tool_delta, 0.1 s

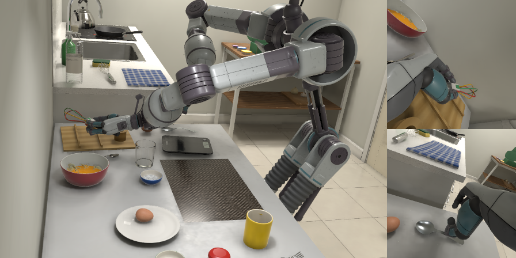R 20 717 1997, -22 97 -2, -12 -1 99, 18, tips 24 32 133, 25 85 135, 9 54 93. L -353 711 1731, -85 21 49, 45 -19 87, 21, tips 22 -34 153, 31 -73 155, 6 -77 154. Base. Camera 808, 4 37 93, 99 -11 0

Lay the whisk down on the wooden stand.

R500500500500500500501t500499500i500500500m500500500 L495499502500500501485t502469490i499513496m501516493 B500500500
